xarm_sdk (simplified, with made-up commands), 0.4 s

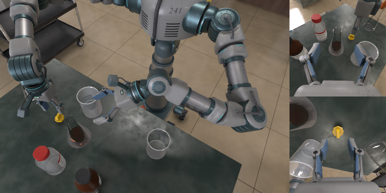R 575 -185 933, -1 0 -100, 34 -94 0, 49. L 531 5 1031, 58 -68 -45, -75 -66 2, 81. Base. Camera 737 282 1553, -51 -27 -81, -51 86 4
right.set_servo_cartesian([575.1, -185.3, 933.3, -179.8, 0.4, 20.0])
right.set_gripper_position(433)
left.set_servo_cartesian([531.4, 5.3, 1030.9, 177.7, -63.1, -46.7])
left.set_gripper_position(714)
base.move(0.0, 0.0, 0.0)

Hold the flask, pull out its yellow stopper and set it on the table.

right.set_servo_cartesian([575.2, -185.2, 1000.9, -179.9, 0.5, 20.0])
right.set_gripper_position(530)
left.set_servo_cartesian([531.0, 5.4, 1030.9, 177.7, -63.1, -46.7])
